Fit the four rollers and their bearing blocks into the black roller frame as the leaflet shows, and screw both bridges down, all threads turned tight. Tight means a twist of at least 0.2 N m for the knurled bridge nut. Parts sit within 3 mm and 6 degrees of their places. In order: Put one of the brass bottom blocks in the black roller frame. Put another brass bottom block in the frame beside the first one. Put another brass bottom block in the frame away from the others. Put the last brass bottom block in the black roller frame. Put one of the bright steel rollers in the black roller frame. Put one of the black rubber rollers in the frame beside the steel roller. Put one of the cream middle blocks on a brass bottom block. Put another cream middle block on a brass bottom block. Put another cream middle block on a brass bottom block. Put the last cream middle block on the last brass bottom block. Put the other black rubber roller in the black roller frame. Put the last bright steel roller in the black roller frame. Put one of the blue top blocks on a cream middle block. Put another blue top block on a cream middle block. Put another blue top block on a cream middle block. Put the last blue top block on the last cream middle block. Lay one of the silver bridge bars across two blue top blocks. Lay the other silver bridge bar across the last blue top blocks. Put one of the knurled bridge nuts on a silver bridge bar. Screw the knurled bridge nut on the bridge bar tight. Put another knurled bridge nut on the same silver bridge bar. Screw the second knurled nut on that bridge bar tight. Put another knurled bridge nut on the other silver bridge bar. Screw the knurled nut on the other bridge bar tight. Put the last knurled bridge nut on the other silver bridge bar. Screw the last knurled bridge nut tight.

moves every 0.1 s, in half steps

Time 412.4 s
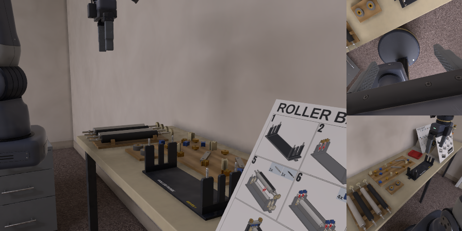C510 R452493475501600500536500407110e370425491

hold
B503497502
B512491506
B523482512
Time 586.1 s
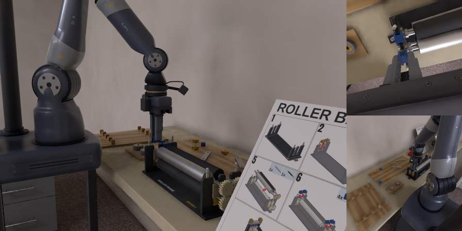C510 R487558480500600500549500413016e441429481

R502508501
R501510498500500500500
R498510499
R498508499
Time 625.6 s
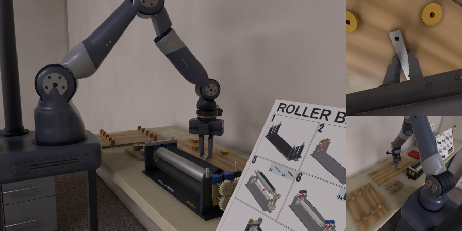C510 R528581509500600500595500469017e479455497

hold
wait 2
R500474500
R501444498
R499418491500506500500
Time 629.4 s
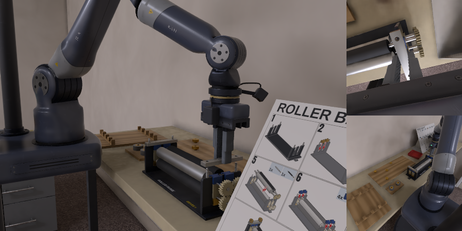C510 R528555416500600500549500413017e467449451

R500508500
R498508501
R498508501
R498510501
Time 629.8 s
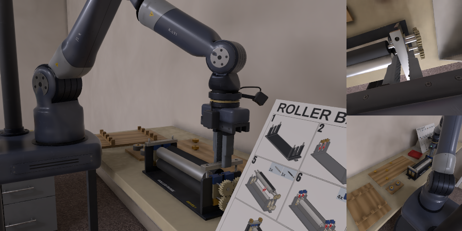C510 R527556416500600500549500413017e467450450

R499510502
R500508500
R500508500
R498508499
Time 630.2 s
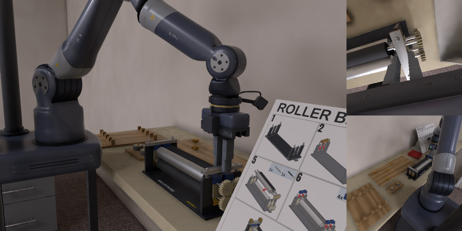C510 R528559416500600500549500413017e468451450

R498508501
R498508501
R500508500
R500506500
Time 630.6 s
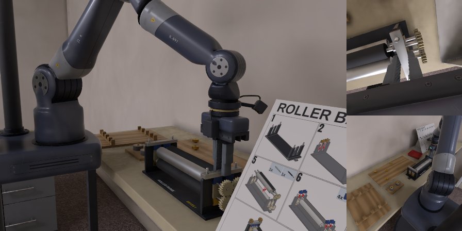C510 R528561416500600500549500413017e469452449

hold
hold
R499502502499500502510
R499500502499500502508
hold
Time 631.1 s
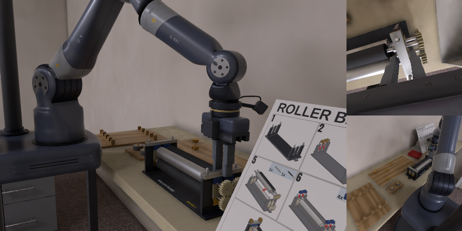C510 R528561416500600500549500413024e470452449

R498498499
hold
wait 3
R498476501
R500452508500498500515
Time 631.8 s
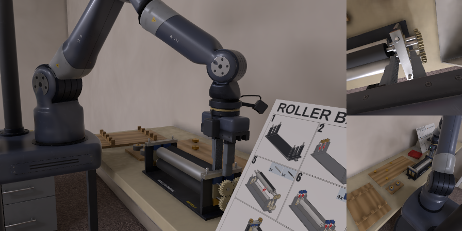C510 R528560416499600500549500413025e469451450

R507450540500492500500
R513464573500482500500
R517480595500476500500
R519490602500472500500
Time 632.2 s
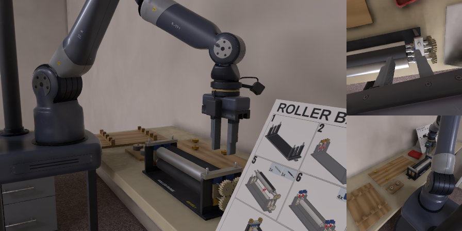C510 R530552430500600499559500419040e466446458

R518496604502468501500
R520498606502466501500
R520500606501466498500
R519500608501464498500
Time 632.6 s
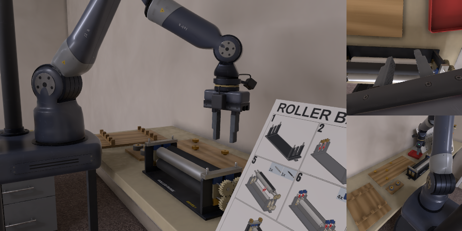C510 R534551453500600499577500437040e468444469

R518498606502462501500
R520498606502462501500
R518500604500464500500
R518500604500464500500
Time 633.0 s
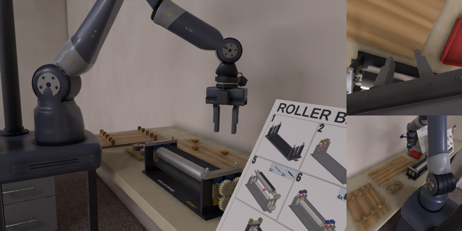C510 R538551474500600499591500458040e470444479

R519502602502464501500
R518504604502464499500
R518512606502464499500
R519520602500466500500
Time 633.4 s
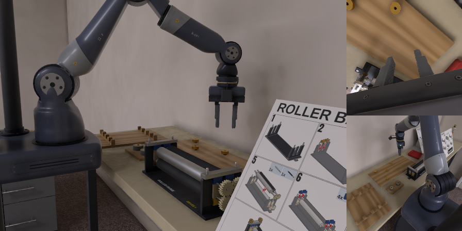C510 R542553500500600500599500488040e473448490

R518534593500468500500
R513546579502472501500
R509554553502478499500
R504556526501482498500
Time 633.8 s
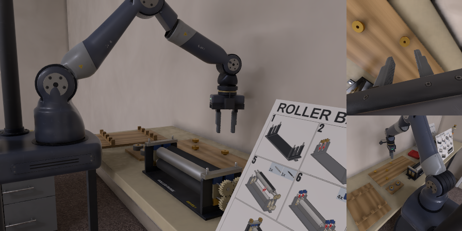C510 R546562517500600500600501509040e480456499

R499546510
R499534502502496501500
R499518498
R499504498501500498500
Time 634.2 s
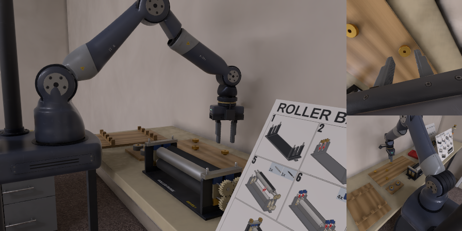C510 R546570519499600500599501515040e483460500

hold
hold
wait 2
R499496498
R499496496
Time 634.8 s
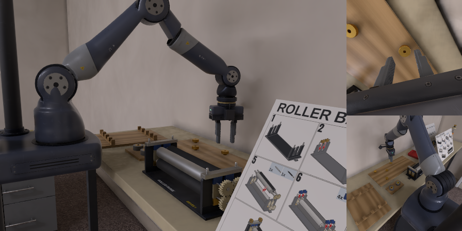C510 R546570519500600500599500514040e483459500

hold
hold
hold
R498522499
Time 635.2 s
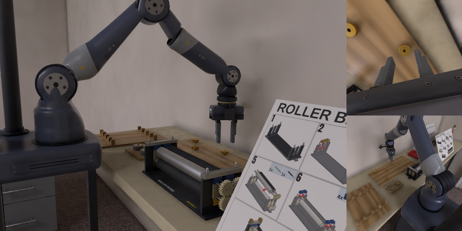C510 R546571518500600500599500514040e483459500

R500542500
R500544500
R498532499
R496518499
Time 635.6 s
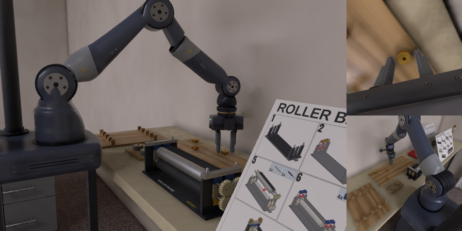C510 R546580518500600500599500514040e486464501

hold
hold
R501498498500500500475
hold
hold
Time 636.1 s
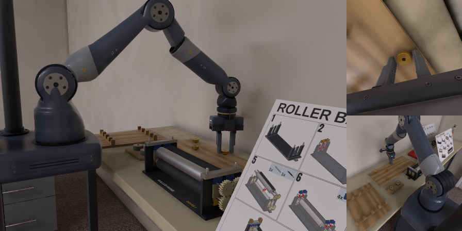C510 R546580518500600500599500514030e486465501

hold
hold
hold
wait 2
R498476499
